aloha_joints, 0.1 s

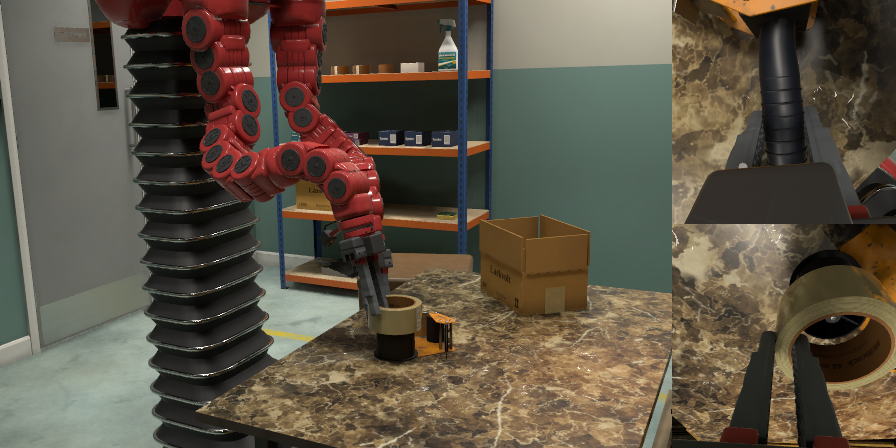R joints 1 5 22 24 40 -31 16, 583 -332 109, 31 -8 -95, 25 97 0, 13. L joints -70 5 23 18 39 -24 14, 492 -153 27, 23 -20 -95, -69 -72 -2, 29. Torso joints 805. Camera 1175 -1508 535, -49 85 -20, 87 49 -3
[-1.229, 0.086, 0.398, 0.308, 0.673, -0.427, 0.236, 0.37, 0.024, 0.095, 0.390, 0.416, 0.705, -0.536, 0.276, 0.17, 0.805]

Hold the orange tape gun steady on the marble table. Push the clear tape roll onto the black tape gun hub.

[-1.230, 0.086, 0.398, 0.308, 0.671, -0.428, 0.239, 0.00, 0.006, 0.091, 0.386, 0.408, 0.691, -0.524, 0.272, 0.00, 0.805]
